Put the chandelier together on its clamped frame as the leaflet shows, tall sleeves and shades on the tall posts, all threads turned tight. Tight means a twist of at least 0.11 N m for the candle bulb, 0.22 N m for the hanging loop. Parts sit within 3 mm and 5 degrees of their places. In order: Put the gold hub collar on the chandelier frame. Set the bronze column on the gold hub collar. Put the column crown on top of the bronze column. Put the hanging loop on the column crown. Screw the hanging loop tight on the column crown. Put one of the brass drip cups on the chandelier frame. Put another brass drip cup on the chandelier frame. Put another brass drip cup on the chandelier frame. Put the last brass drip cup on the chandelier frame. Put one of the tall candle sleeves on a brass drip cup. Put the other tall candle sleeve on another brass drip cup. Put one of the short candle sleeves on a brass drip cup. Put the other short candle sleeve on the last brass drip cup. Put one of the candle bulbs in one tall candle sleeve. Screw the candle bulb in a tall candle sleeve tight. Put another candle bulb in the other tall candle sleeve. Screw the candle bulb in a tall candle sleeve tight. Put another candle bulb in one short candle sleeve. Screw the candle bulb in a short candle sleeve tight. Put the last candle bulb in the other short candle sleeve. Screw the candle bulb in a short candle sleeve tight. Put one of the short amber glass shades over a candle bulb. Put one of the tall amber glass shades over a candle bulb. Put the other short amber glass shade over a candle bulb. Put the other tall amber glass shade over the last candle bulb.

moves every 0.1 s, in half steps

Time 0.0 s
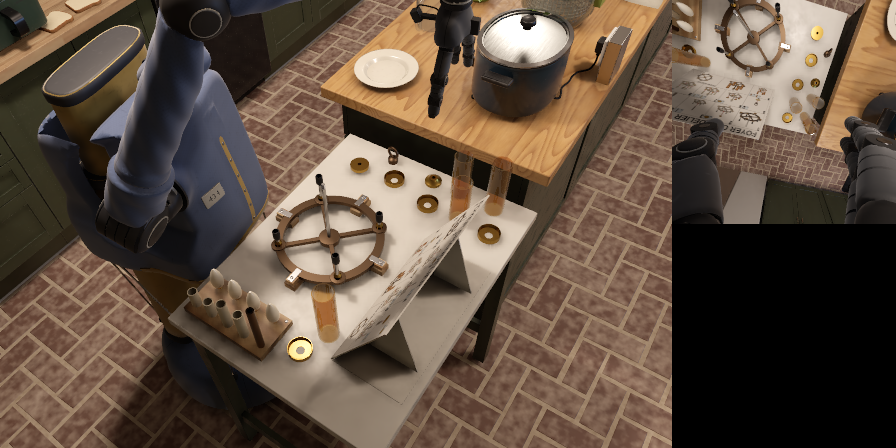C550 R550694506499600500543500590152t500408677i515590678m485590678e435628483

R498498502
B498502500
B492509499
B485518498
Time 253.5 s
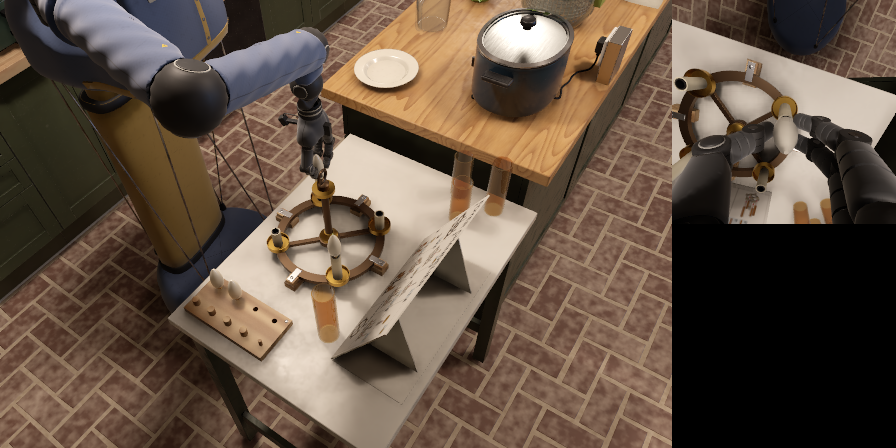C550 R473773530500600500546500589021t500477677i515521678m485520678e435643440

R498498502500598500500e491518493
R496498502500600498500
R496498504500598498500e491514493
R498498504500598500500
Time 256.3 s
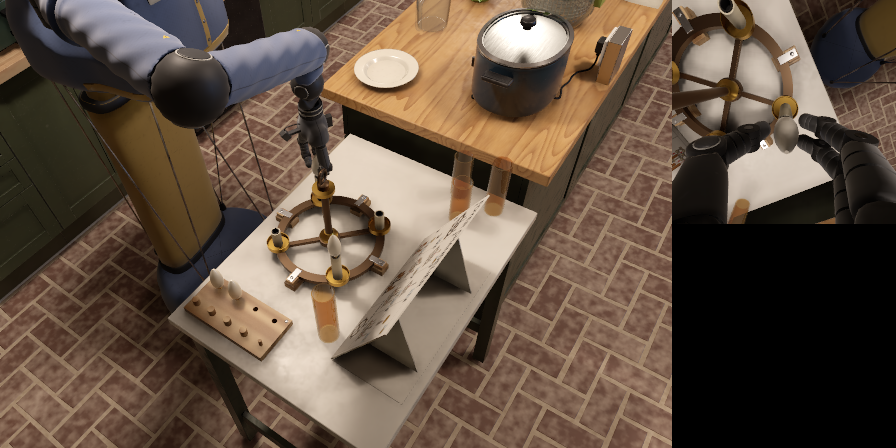C550 R473774530500600500452500588035t500471677i515528679m485528678e437638442

R500496506500400500500e502482506
R500498506500400500500
R500498504500400500500
R498498504498400500500e502484504
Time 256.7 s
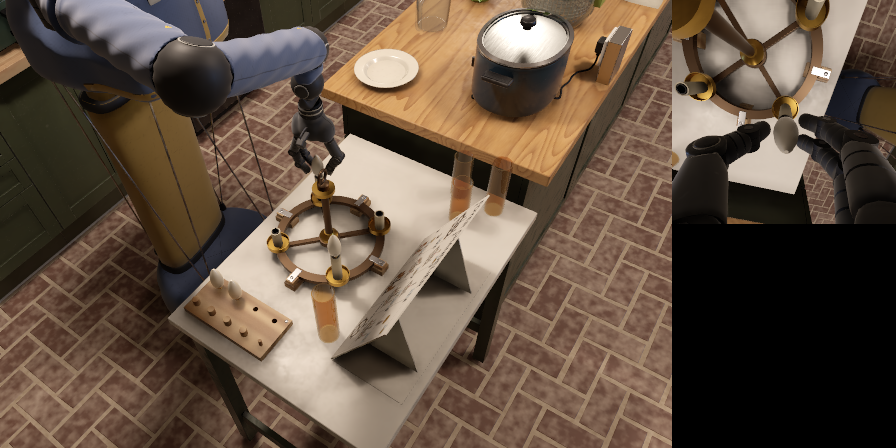C550 R474773531500600500409500542035t500471677i515528679m485528678e438634443

R498498504498400500500
R498498506498400500500e507482510
R496498504500400500500
R496496504500400500500e500482506
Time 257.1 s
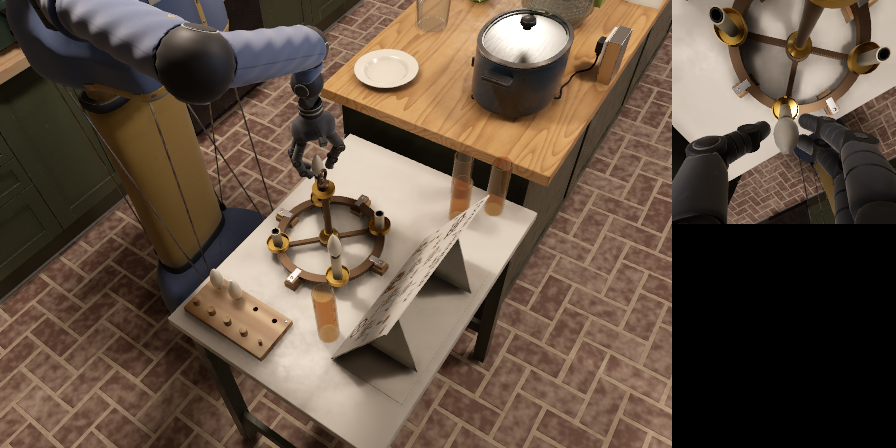C550 R474773531500600500408500462035t500471677i515528679m485528678e440630446

R498498502500418500500
R500496504500456500500
R498498504
hold
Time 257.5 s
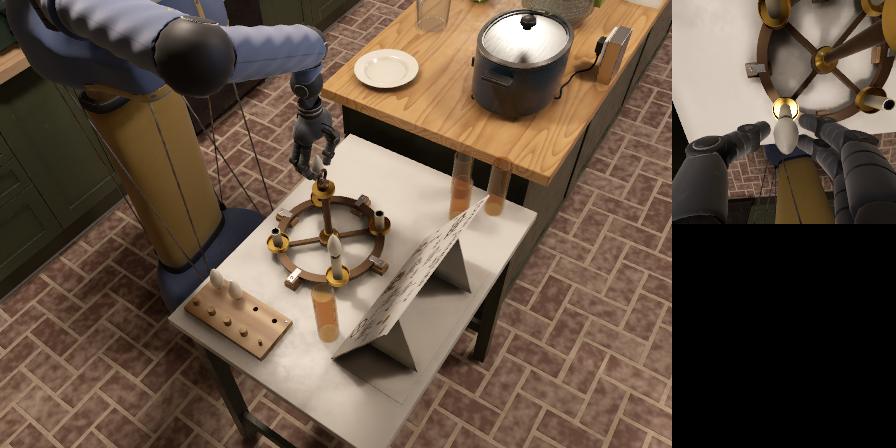C550 R473773531500600500428501430035t500471677i515528679m485528678e440628447

hold
hold
R498498502498506500500t500504500i500495500m500496500
R498498502498512500500t500506500i500493500m500494500
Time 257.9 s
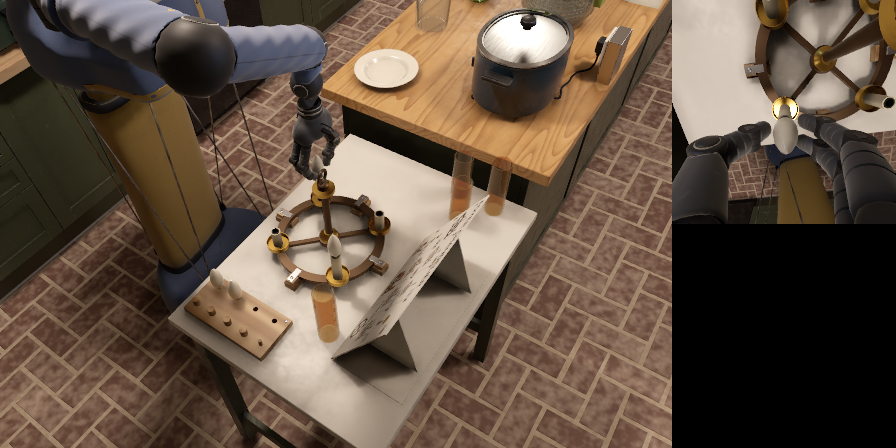C550 R473773531500600500426500432031t500473677i515526679m485526678e441628447

R500498502500518500500t500506500
R500498502500526500500t500506500i500493500m500494500
R500498502500554500500t500501499i500498499m500494499
R500498502500582500500t500503498i500496498m500498499e491516487
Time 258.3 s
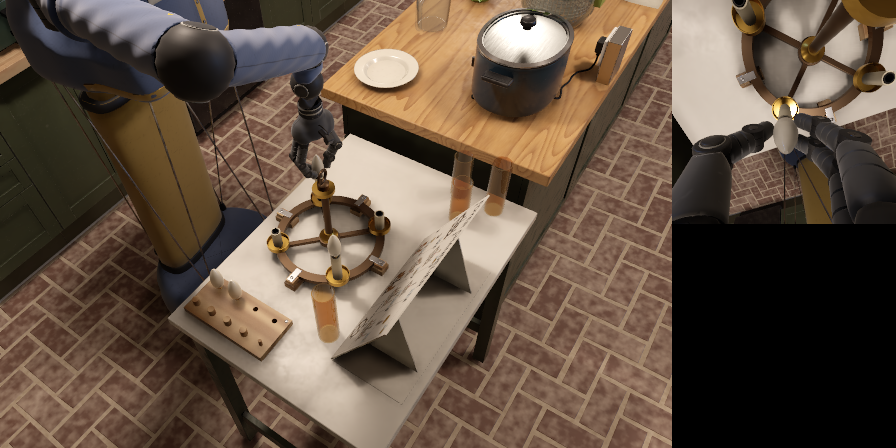C550 R473774531500600500410500457024t500475677i515522679m485521679e440630446

R500498502500596500500t500508497i500493497m500496498
R500498502500598500500t500513496i500491497m500493497e493518490
R500496502500598498500t500514495i500490497m500492497
R500496500500598498500e487518485
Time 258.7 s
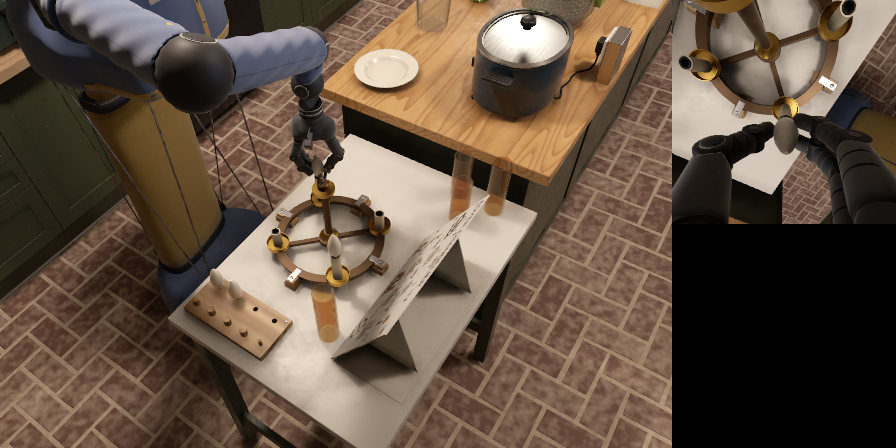C550 R474774531500600500404500527021t500477677i515521678m485521678e439634444

R500496500500598500500i500489497
R498496502500598500500e489520487
R498496502500598500500t500512496
R498496502500598498500e489514487
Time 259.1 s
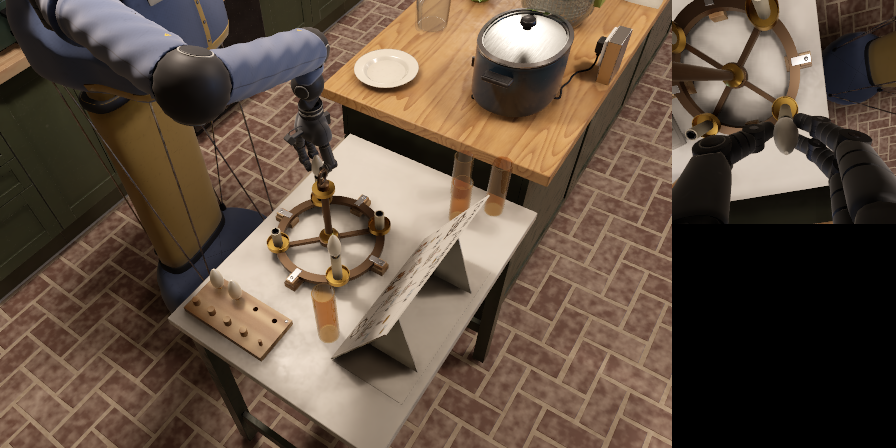C550 R473774530500600500445500584021t500477677i515521678m485521678e437638442

R498496502500598498500
R498496502500598498500
R498496502500598500500e489520489
R498496502502600500500e487514489
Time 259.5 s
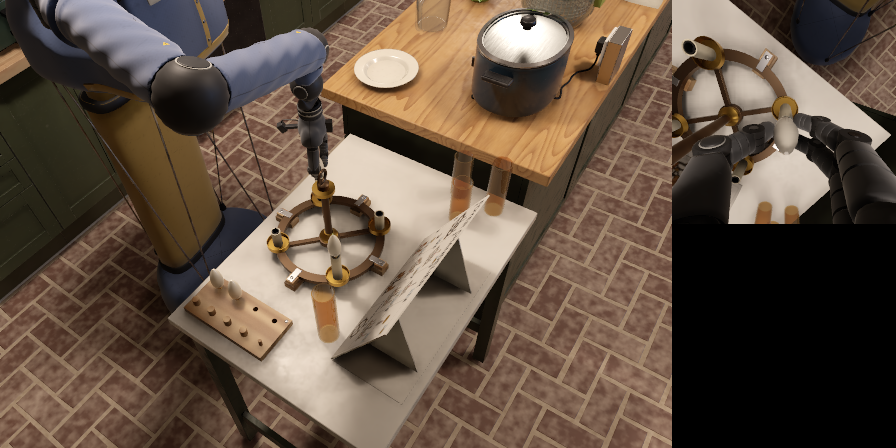C550 R473774530500600500514500599021t500477677i515521679m485521678e436641441

R498496502500598500500
R498496502500598500500
R498496504500600498500e489516489
R498496502500600498500
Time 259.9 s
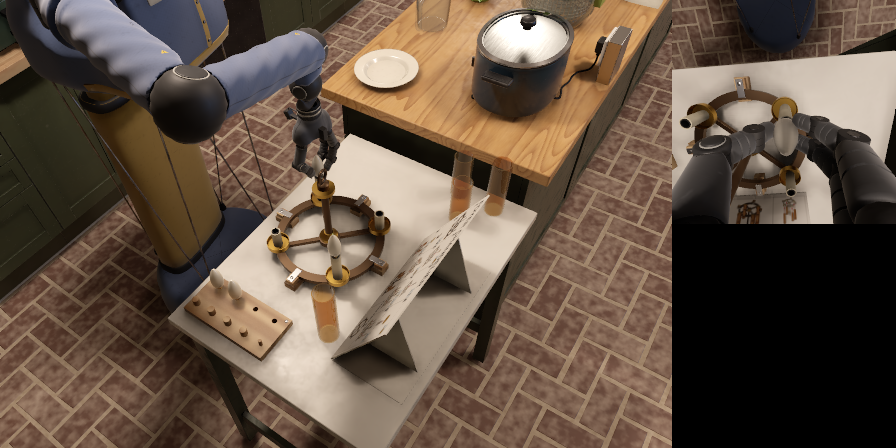C550 R473774530500600500575500566021t500477677i515520678m485521678e435645439

R500498502500600500500e494514494
R500498502500600500500
R502498500500600500500i500494498m500489497
R502498496500582498500i500497498m500487496e487512489
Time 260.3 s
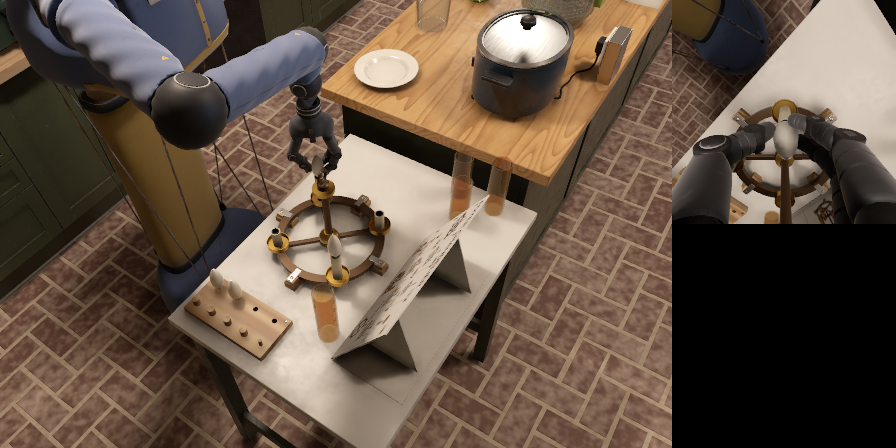C550 R472774532500600500600500510018t500478676i515514677m485524678e435648439

R501498492500546500500t500512496i500496498m500487497
R499496490498516500500
hold
hold
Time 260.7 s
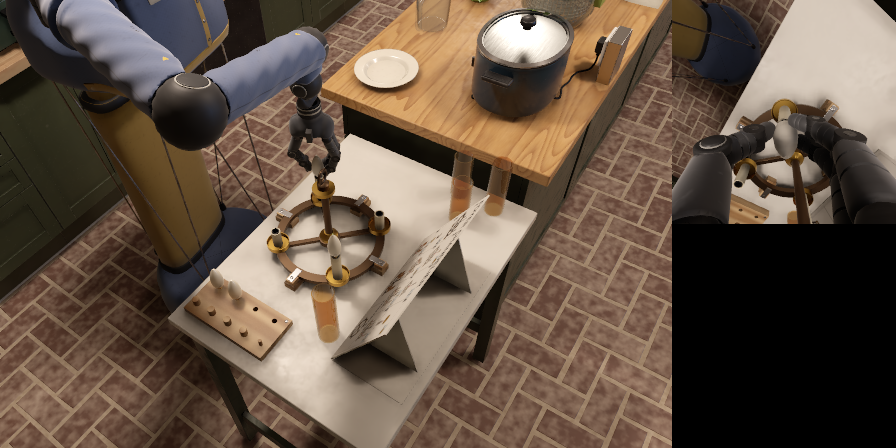C550 R473774532500600500599500490018t500478677i515514677m485524679e434649439

Rt500507498i500498499m500493498
R499494492t500501500i500499500m500499500
R499492492t500499500i500502500m500501500
R497488492t500498500i500503500m500503500
R498472494t500497499i500503499m500504499
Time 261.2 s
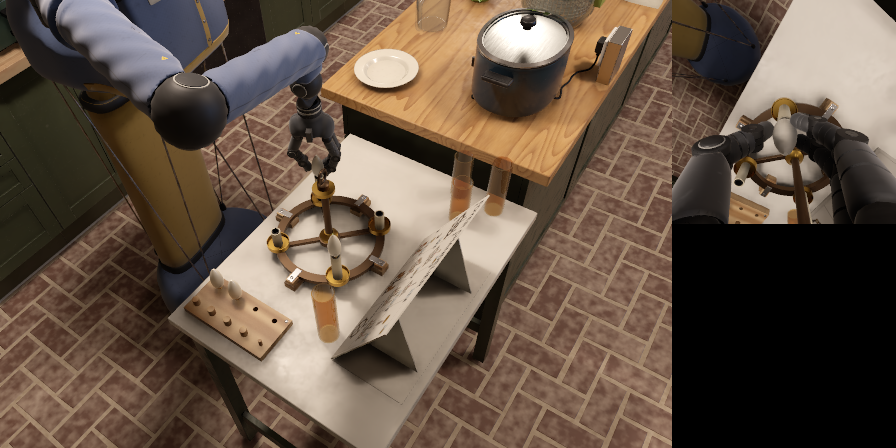C550 R473773531500600500599500489024t500475677i515518678m485525679e434648439

R496452498t500494499i500508499m500506499
R496428502500494500500i500508499m500503499
R494412500500482500500t500497500i500508500m500501500e479438492
R479410484498452500500t500501500i500504501m500499500e460430481
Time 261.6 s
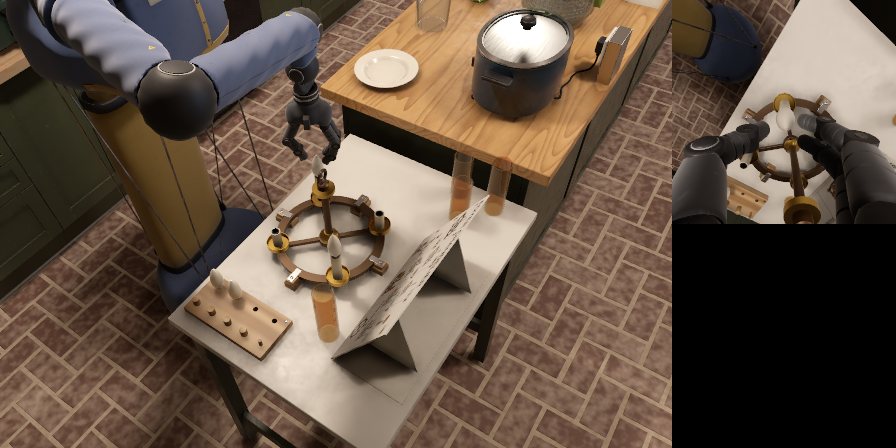C550 R472760530501600500600499495036t500470677i515528677m485529678e431638437

R461418465498424502500t500501500i500500501e435434465
R446446446500412502500e410460449
R437472437500412502500i500499500e404482447
R435492435498414502500e406498449
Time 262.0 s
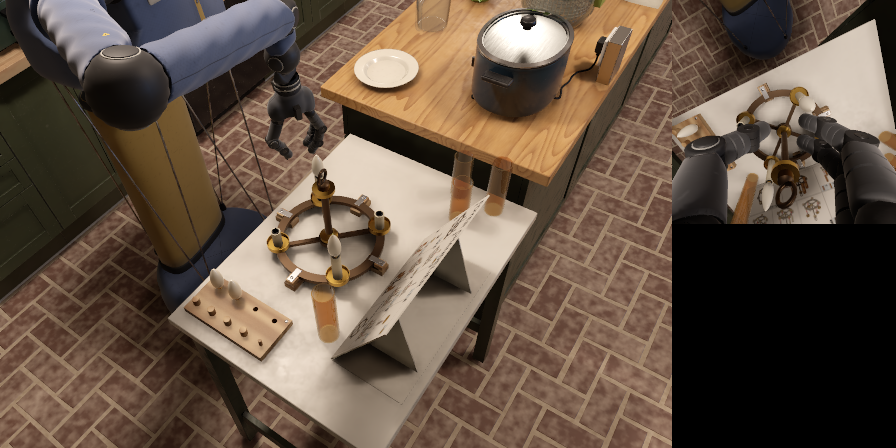C550 R464748521501600500590499544035t500471676i515528678m485529678e415628429

R439502438498416502500e406506451
R441508440498416502500e407504457
R444512442498416502500e411482467
R444516446498418500500e414486472
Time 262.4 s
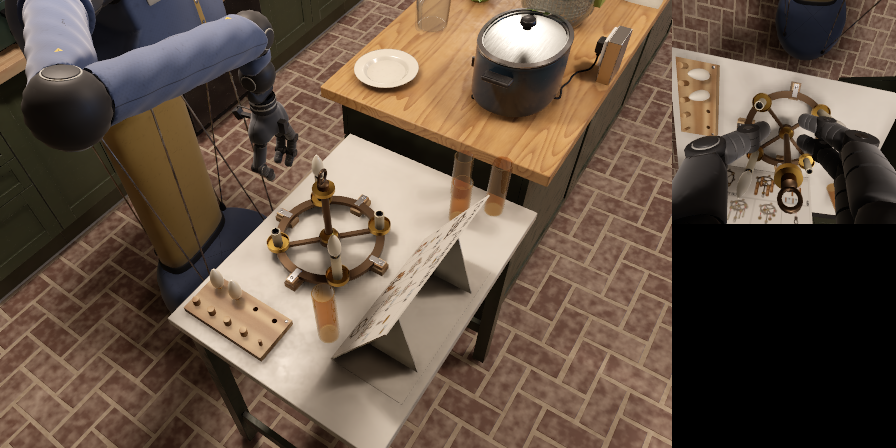C550 R450750506500600501541499591035t500471676i515528678m485529678e397627420

R448516448498420500500e412504471
R448520448498420500500e410522471
R448522448498420502500e408526471
R448522450498422500500e408528477
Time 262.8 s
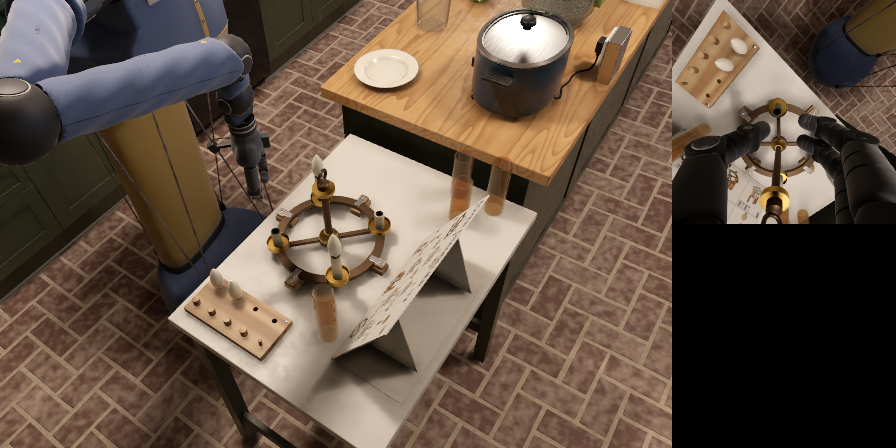C550 R439754494500600501484500599035t500471676i515528678m485529678e379629414

R448524450498422500500e404530479
R450524450498422500500e402530481
R450528452498422500500e403534485
R452530451498422500500e401544487
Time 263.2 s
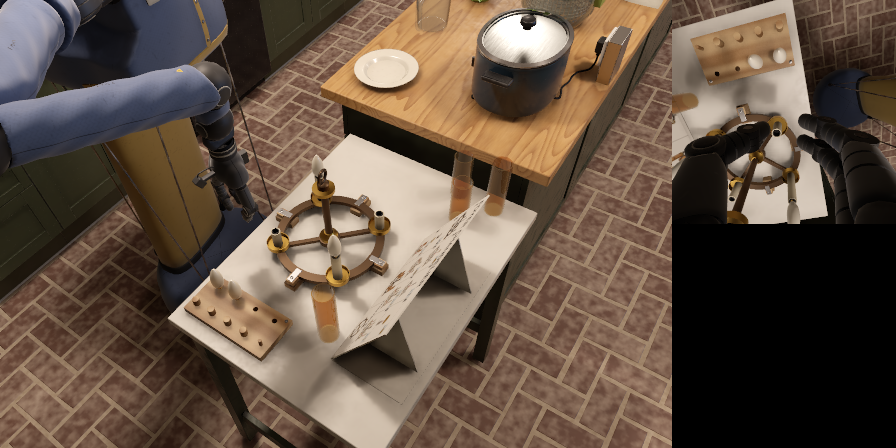C550 R428760483500600501433500574035t500471676i515528678m485529678e359635410

R450532452498424500500
R450534452498426500500
R450538450498426500500
R452542451498426500500
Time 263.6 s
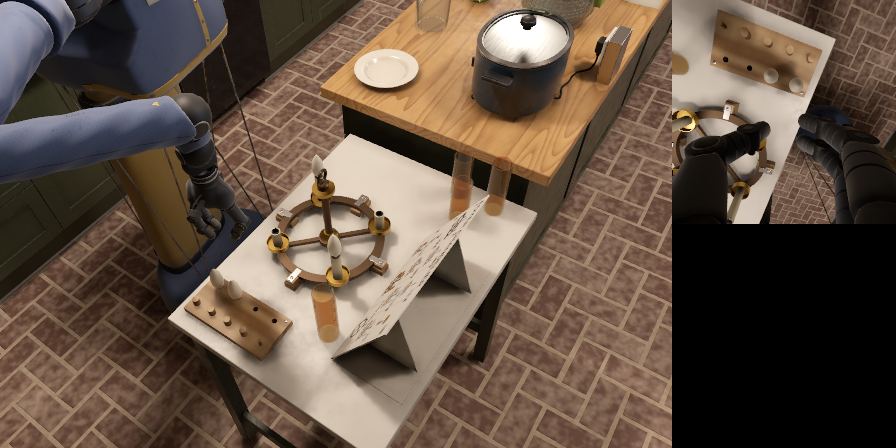C550 R418768472500600501404500528035t500471676i515528678m485529678e340644409

R452546451498426500500
R459548461498436500500e428522507
R474546476498456500500
R489536491498474500500e480524501
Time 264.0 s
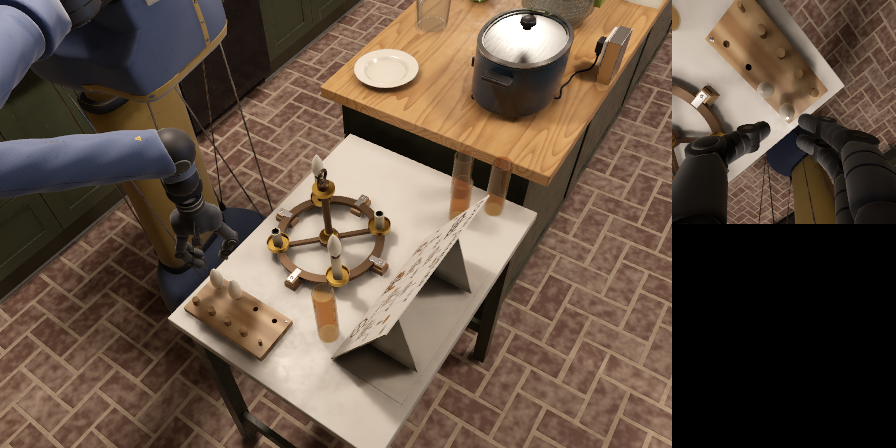C550 R410778463500600500401500484035t500471676i515528678m485529678e328649410

R498522498
R498510502
hold
hold
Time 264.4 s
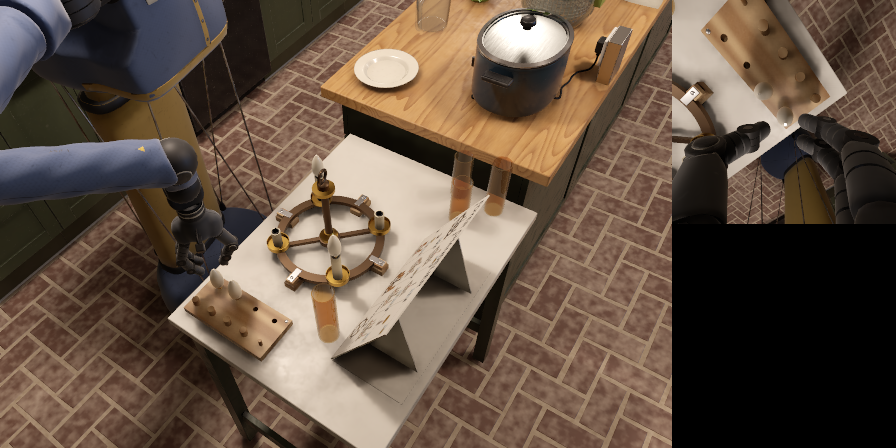C550 R409782463500600500402500479035t500471676i515528678m485529678e327651410

hold
hold
R500516504
R502536504
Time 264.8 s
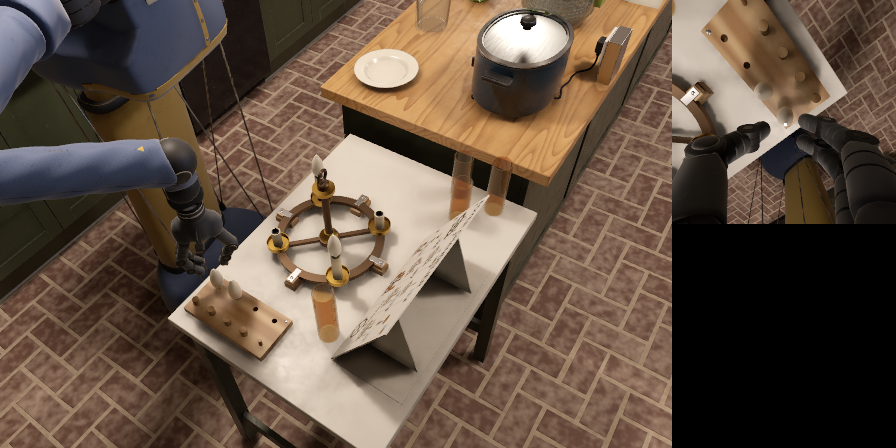C550 R409782463500600500402500479035t500471676i515528678m485529678e328652410

R502550504e502534498
R500554502
R498550502
R498542502500500498500
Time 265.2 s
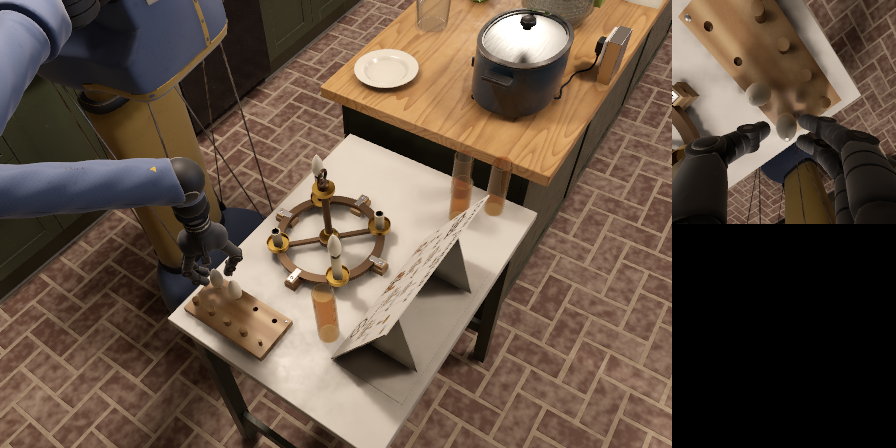C550 R410793463499600500402499479035t500471676i515528678m485529678e331658410

R500528504
R498516504
R500504502
hold
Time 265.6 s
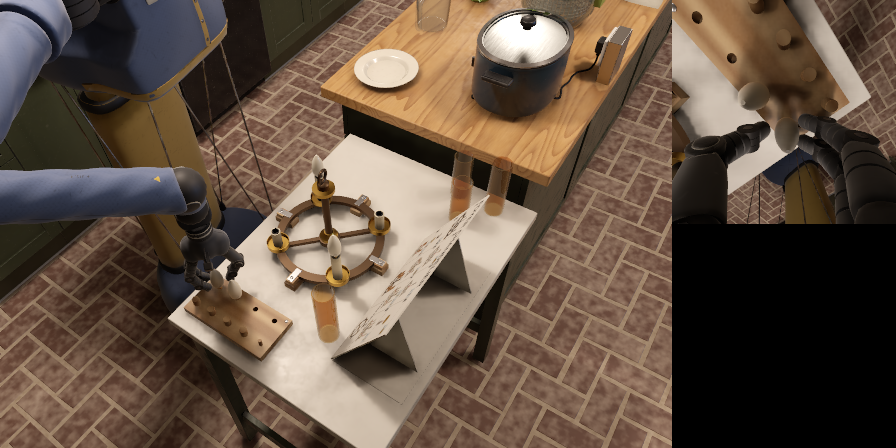C550 R410799463500600500402500479035t500471676i515528678m485529678e332660410

hold
hold
Rt500505500i500495500m500495500
hold
Rt500505500i500495500m500495500
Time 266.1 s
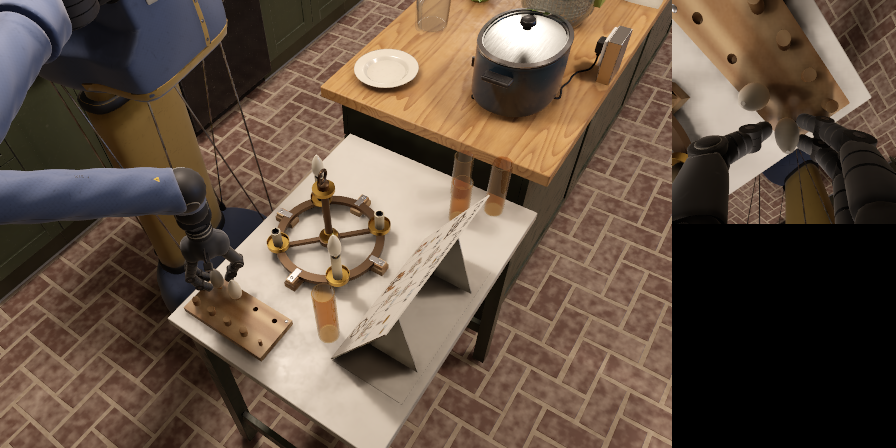C550 R410799463500600500402500479028t500474676i515525678m485525678e332660410

Rt500505500i500495500m500495500
Rt500505500i500495500m500495500
Rt500501500i500499500m500499500
Rt500504498i500497498m500497498
Rt500508497i500494498m500494498
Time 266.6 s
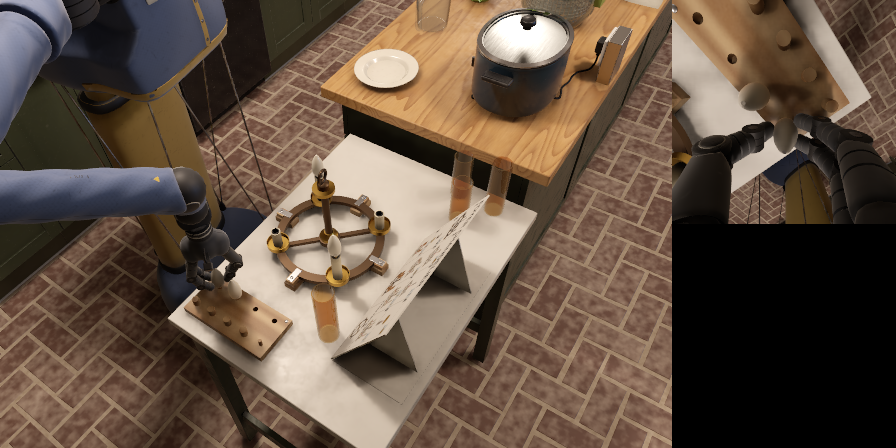C550 R410799463500600500402500479023t500477677i515522678m485522678e332660410

Rt500510496i500492497m500493497
Rm500493498
R498486502
R498466504m500493498
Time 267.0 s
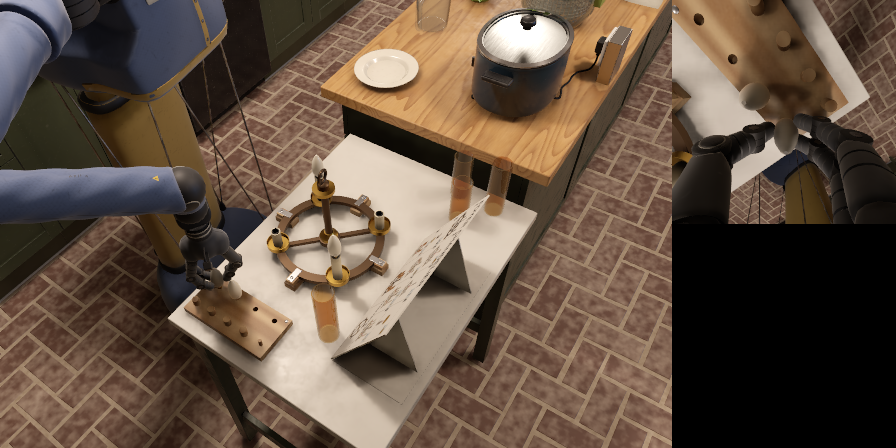C550 R410798463500600500402500479021t500478676i515521678m485522678e331660410

R500440504500490500500
R504412506500468500500e476468504
R511394515500440502500e490460499
R528388528498414502500e520462497
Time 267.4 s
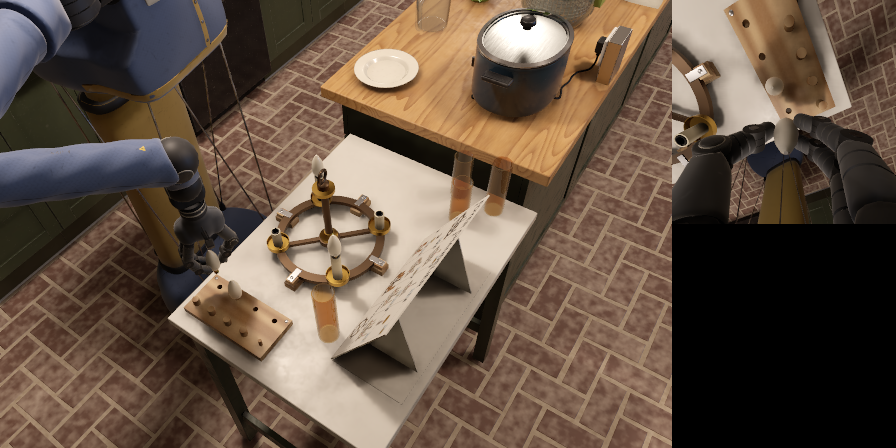C550 R411779465501600500413501451021t500478676i515521678m485522678e328654410

R545396543498398502500e552460494
R560410554498390502500e584458494
R569428561498390502500e604458496
R577442568498390502500e622462501
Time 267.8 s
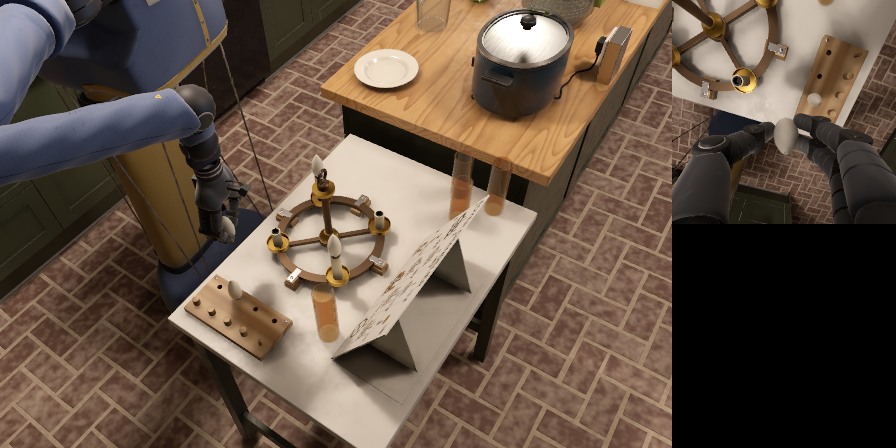C550 R424762475501600499473500404021t500478676i515521678m485522678e344645409

R580460572498394502500e629468506
R584476576500396502500e631474512
R577498570500408500500e620488517
R560522556500426500500
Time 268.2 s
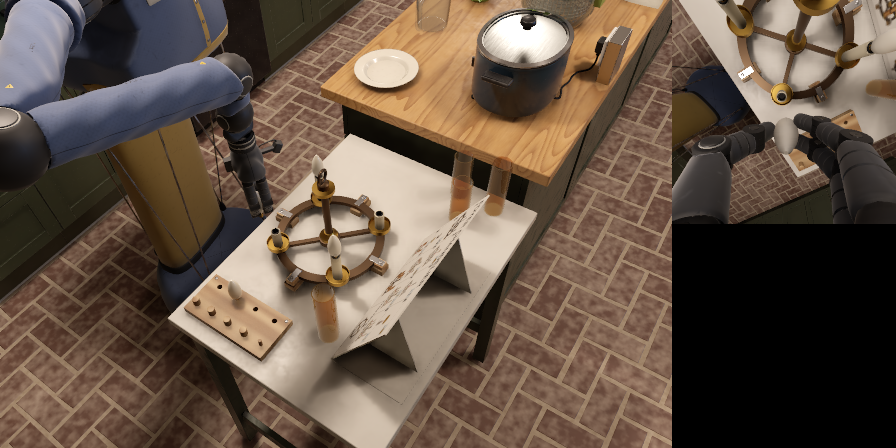C550 R439759488500600499536499407021t500478676i515521678m485522678e374638412

R537540535500448500500
R515548517
R500540506502494498500
R496526500
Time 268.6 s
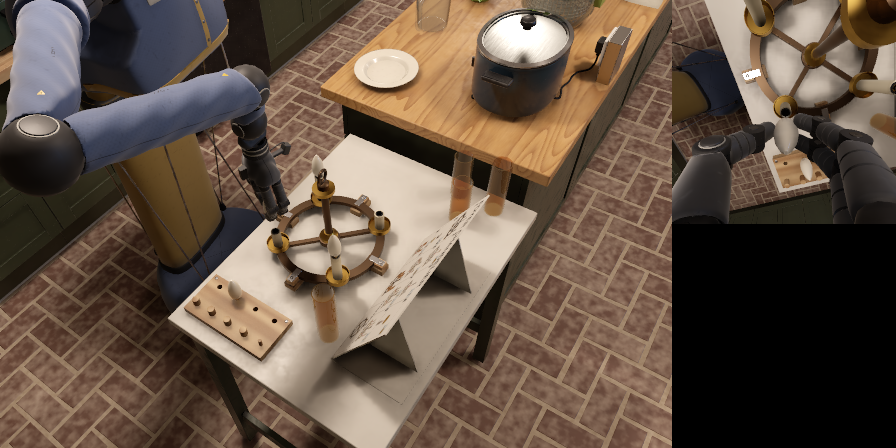C550 R444769493500600500557500418021t500478676i515521678m485522678e384644414

R498512502
R498504504
hold
hold
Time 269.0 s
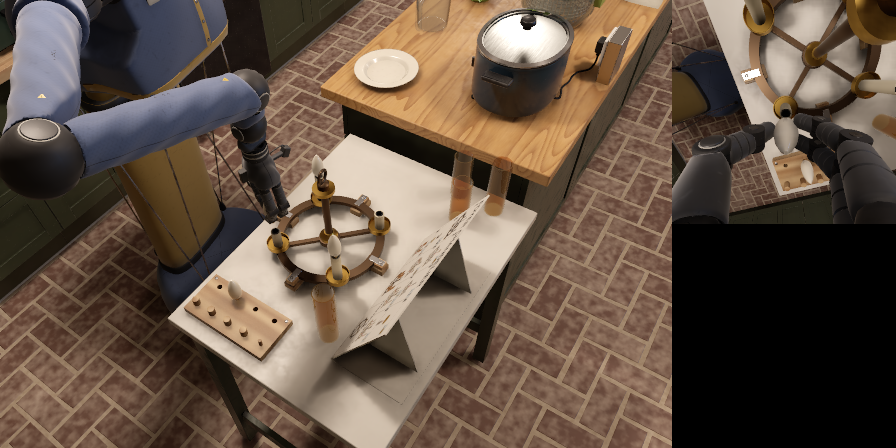C550 R444770493501600500557500418021t500478676i515521678m485522678e383645414

R502512502502500502500
R506530502504500506500
R504540502e504522500
R502538502e502522500
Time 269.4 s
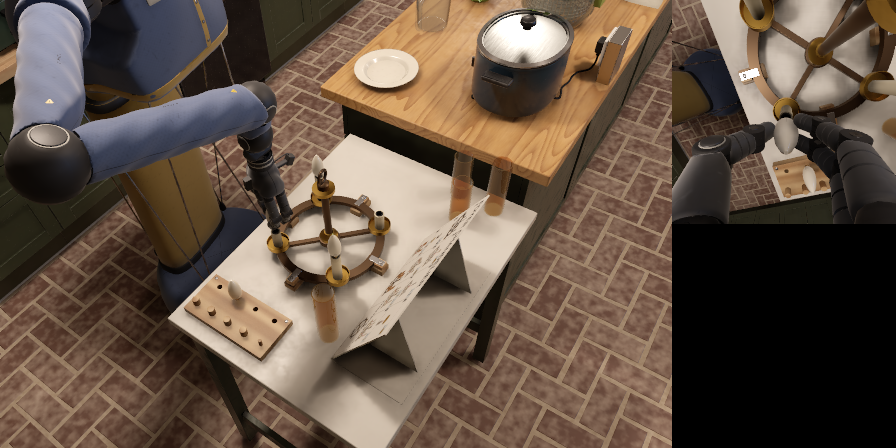C550 R445777492498600502557503418021t500478676i515521678m485522678e385649414

R500526502e496518498
R498512502e494514496
R498504504e492506495
hold
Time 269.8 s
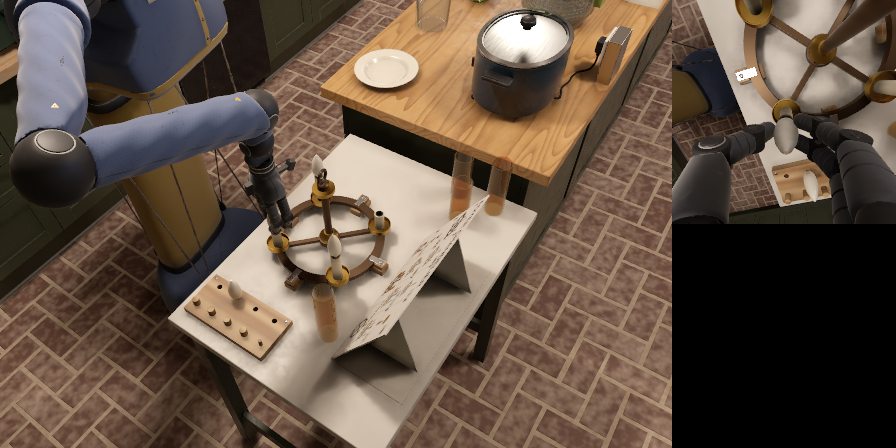C550 R445780493498600502557503418021t500478676i515521678m485522678e386651414

hold
R498498502
hold
R498502502
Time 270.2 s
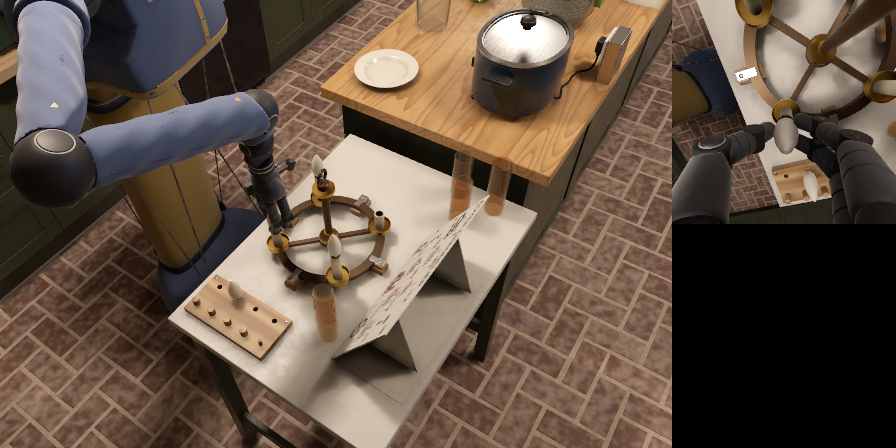C550 R445780493498600502557503418021t500478676i515521678m485522678e385651414

R500506502500506500500
R500504504500540500500
R502502504502576500500
R502502502502596498500e475510494
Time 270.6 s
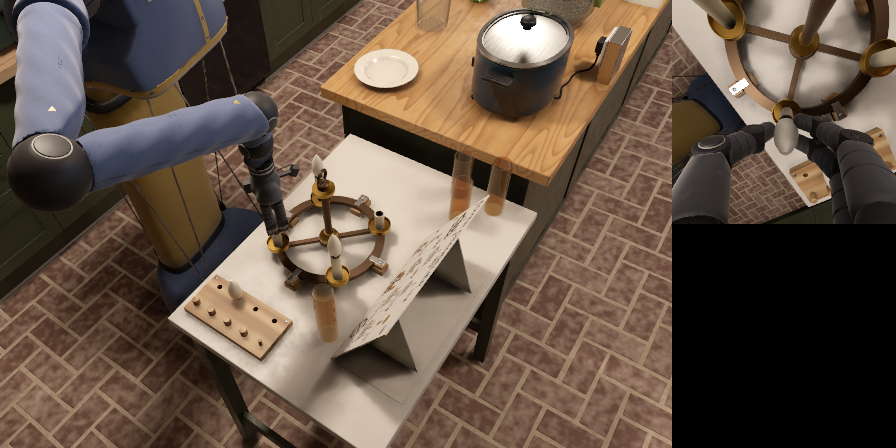C550 R445780493499600503524503403021t500478676i515521678m485522678e384653414

R500502502500600498500
R500502502500600500500
R502502502502600500500
R500502502502600500500e482514497
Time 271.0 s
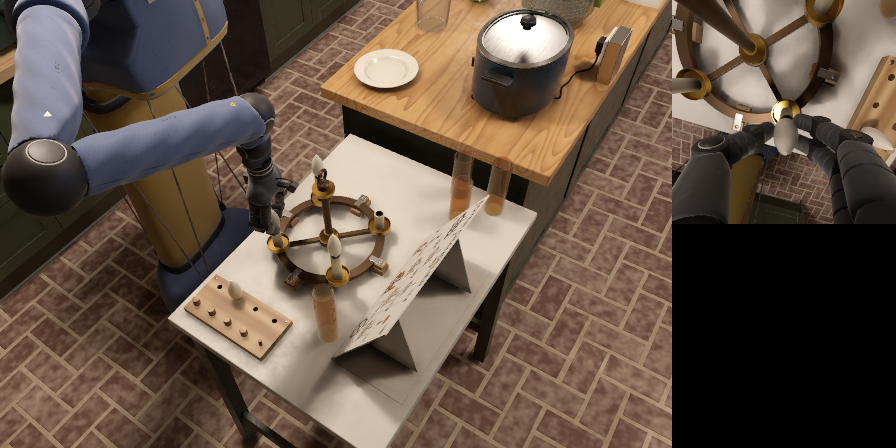C550 R446781492501600503454504411021t500478676i515521677m485522678e381655413

R500502502500600500500
R500502502500600500500e494508500
R500502502500598498500
R500502502500596498500
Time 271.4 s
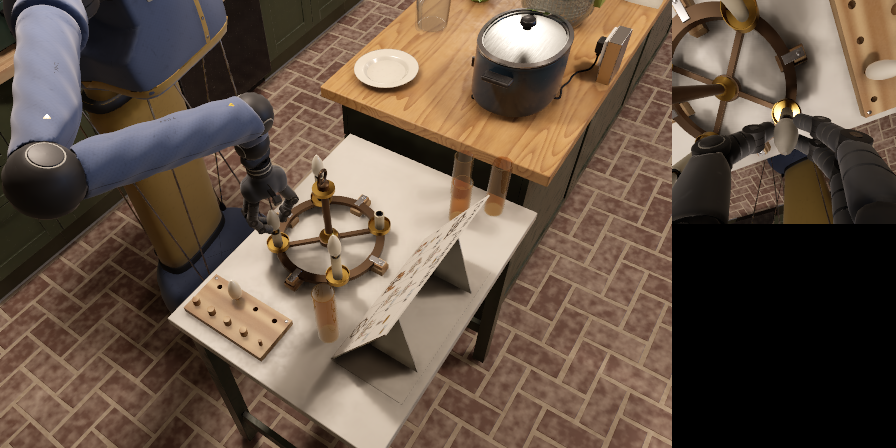C550 R446781492503600501407503463021t500478676i515521677m485522678e380656413

R498502502502596498500e490508499
R498502502502596500500
R498500502500596500500
R500500504500596500500
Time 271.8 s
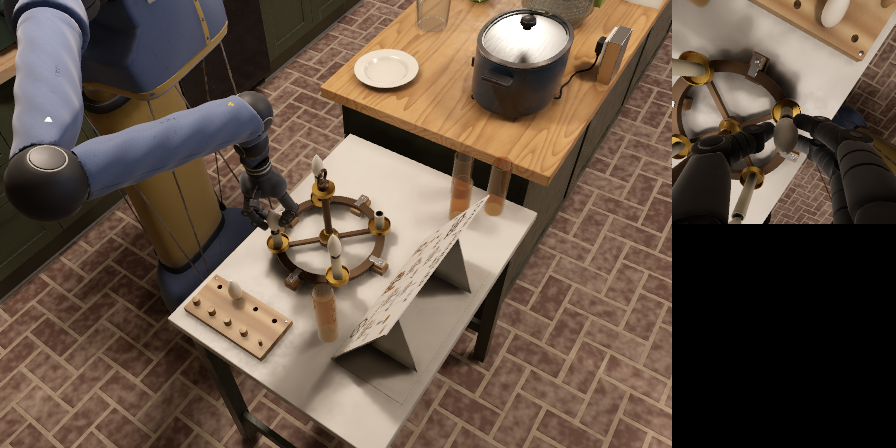C550 R446781492504600499405504531021t500478676i515521677m485522678e381657413

R498502504500596500500e502508500
R498500504500596500500
R498500504500594498500
R498500504500594498500e498506498
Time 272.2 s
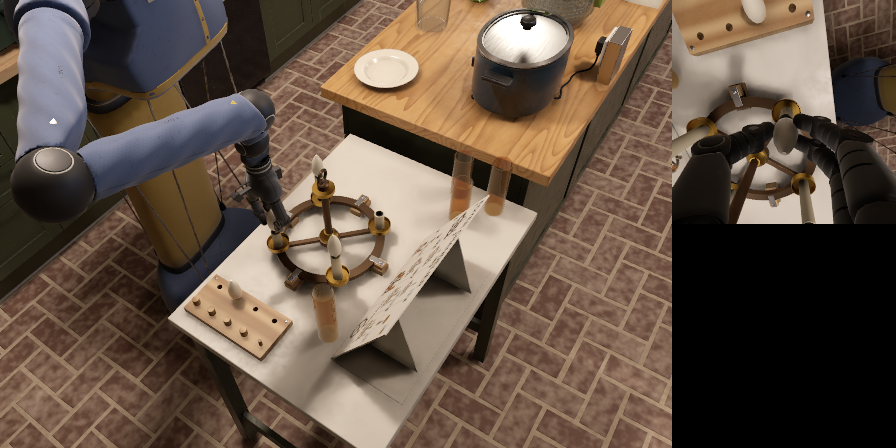C550 R445781491503600497446504584021t500477676i515521677m485521677e382659413

R498500504502596500500
R498500504502596500500
R498500504500596500500e502510502
R498500504500598500500
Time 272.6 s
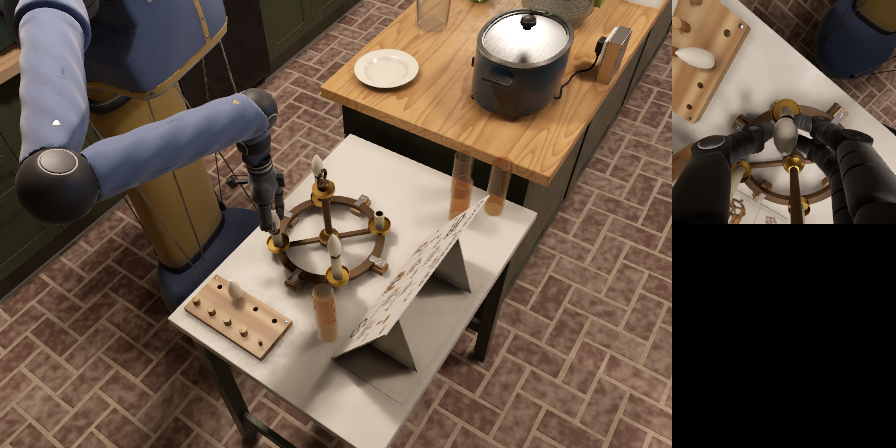C550 R445781491500600497512503599021t500477676i515521677m485521678e383660414

R498500506500600500500e502502500
R498500506502600500500
R500500506502600500500
R500500506500600500500e492510497
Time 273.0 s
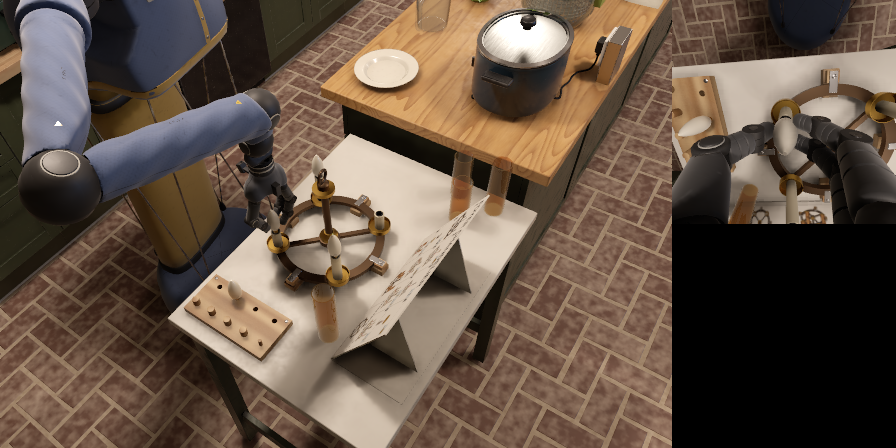C550 R445781492498600498569503573021t500477676i515521677m485521678e384661414

R498500506500600500500
R500500506500598500500e490506497
R500500506500598498500t500508498i500495499
R500500506500600498500
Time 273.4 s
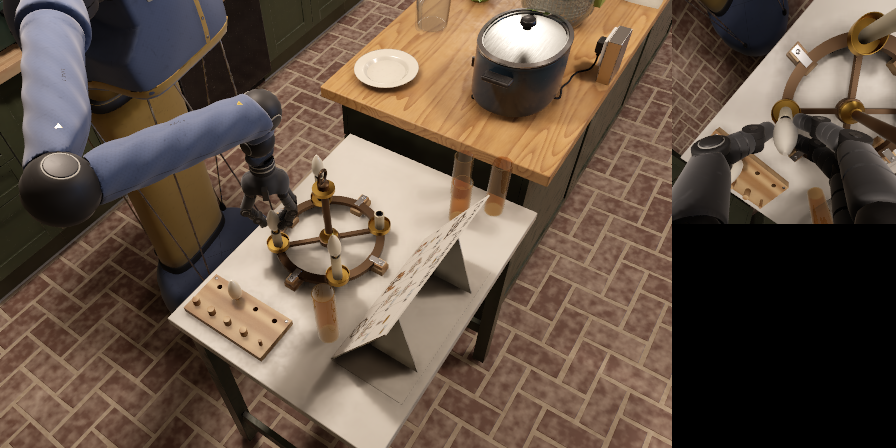C550 R445781492497600499600503500021t500477676i515521677m485521678e384662414

R500500506502602500500e484508497
R500500504502584500500
R500500504500546500500
hold
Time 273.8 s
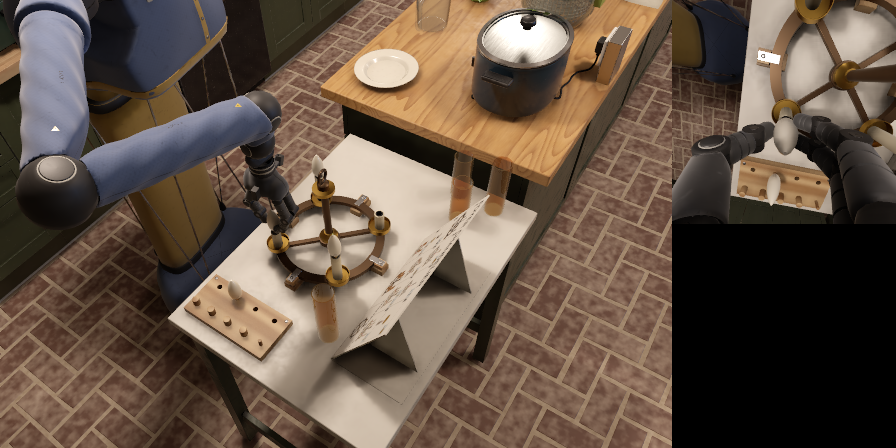C550 R445781492497600501589503454021t500477676i515521678m485521678e382663414

R500500504500502498500
hold
R500500504500500500500
R500500504500498500500t500505499i500497499m500496499
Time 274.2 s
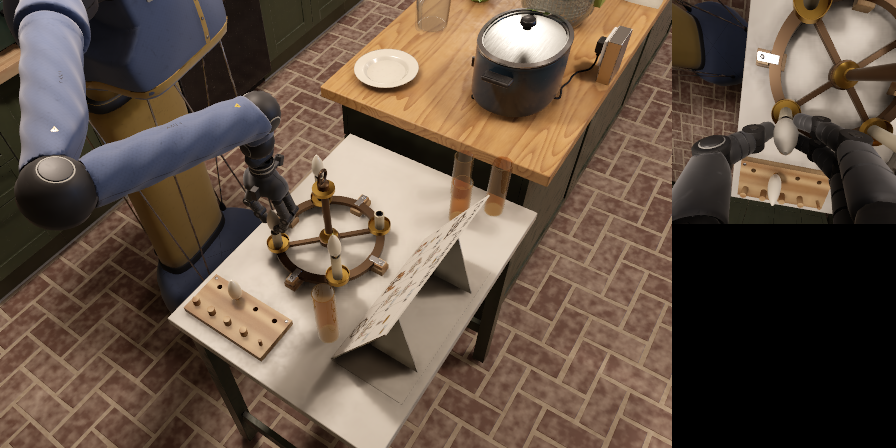C550 R445781492497600501589503454021t500477676i515521678m485521678e382664414

R500498504500492500500t500501500i500499500m500499500e498488498
R500496504500474500500t500499500i500501500m500501500e508468499
R500498504500448500500t500497500i500503500m500503500
R498498502500430498500t500496500i500504500m500504500e500484502
